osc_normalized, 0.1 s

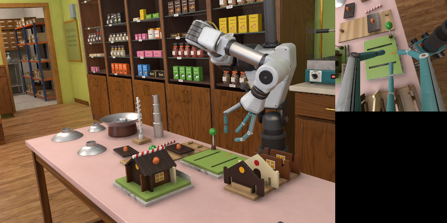R 458 35 119, -15 -58 -80, -55 73 -42, 41, tips 0 -28 199, 23 14 200, -23 13 200. Base. Camera 1569 654 502, -75 -63 -22, -63 77 -8

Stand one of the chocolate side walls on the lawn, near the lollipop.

[0.041, 0.096, 0.001, 0.103, 0.033, 0.111, 0.53, 0.000, 0.000, 0.000, 0.000, 0.000, 0.000, 0.000, 0.000, 0.000, 0.000, 0.000, 0.000]
